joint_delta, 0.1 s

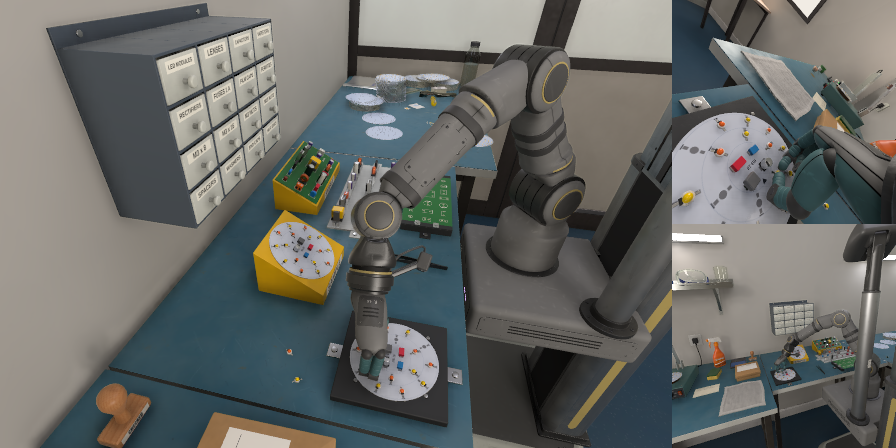R joints -32 25 12 101 40 38 -82, 341 384 14, 0 0 -100, -10 100 0, 1, tips 14 28 91, 16 45 92, 5 37 59. Torso joints 367. Base. Camera 325 704 488, 18 -80 -58, -97 -22 1

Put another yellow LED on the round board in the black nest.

R500500500500500500500509t500493500i499510500m500500500
